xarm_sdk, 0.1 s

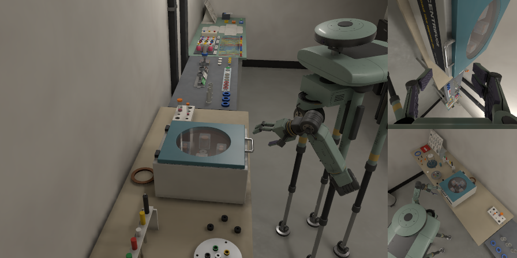R 535 93 285, 30 -73 -61, 62 -34 71, 85. Base. Camera 1241 1084 1036, -31 -80 -52, -93 36 0
arm.set_servo_cartesian([535.5, 92.7, 285.2, 131.1, 20.8, 39.2])
arm.set_gripper_position(604)
base.move(0.0, 0.0, 0.0)

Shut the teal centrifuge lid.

finish()
